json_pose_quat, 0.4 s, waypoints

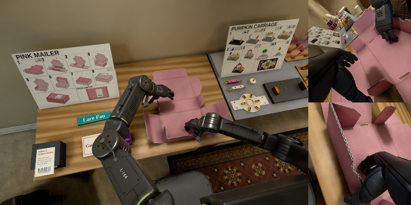R 377 -15 26, -32 -17 -93, 81 46 -36, 59, tips 14 2 104, 18 74 105, 3 73 105, -10 69 102, -23 71 92. L 550 121 113, 0 -6 -100, -2 100 -6, 81, tips 13 19 99, 17 -95 101, 4 -96 102, -10 -94 100, -24 -92 83. Base. Camera 176 286 925, 41 -14 -90, -20 -98 6
{"right": {"position": [0.377, -0.015, 0.026], "rotation": [0.097, -0.494, -0.850, 0.156], "gripper": 0.059, "thumb": [0.014, 0.002, 0.104], "index": [0.018, 0.074, 0.105], "middle": [0.003, 0.073, 0.105], "ring": [-0.010, 0.069, 0.102], "little": [-0.023, 0.071, 0.092]}, "left": {"position": [0.550, 0.121, 0.113], "rotation": [0.001, -0.011, 1.000, -0.029], "gripper": 0.081, "thumb": [0.013, 0.019, 0.099], "index": [0.017, -0.095, 0.101], "middle": [0.004, -0.096, 0.102], "ring": [-0.010, -0.094, 0.100], "little": [-0.024, -0.092, 0.083]}, "base": [0.000, 0.000, 0.000]}

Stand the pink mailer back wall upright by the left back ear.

{"right": {"position": [0.375, -0.019, 0.018], "rotation": [0.102, -0.492, -0.848, 0.172], "gripper": 0.058, "thumb": [0.013, 0.003, 0.104], "index": [0.018, 0.074, 0.106], "middle": [0.003, 0.074, 0.106]}, "left": {"position": [0.556, 0.129, 0.102], "rotation": [-0.001, -0.010, 1.000, 0.000], "gripper": 0.076, "thumb": [0.013, 0.009, 0.103], "index": [0.017, -0.077, 0.106], "middle": [0.004, -0.077, 0.105], "ring": [-0.010, -0.074, 0.102], "little": [-0.024, -0.081, 0.089]}}
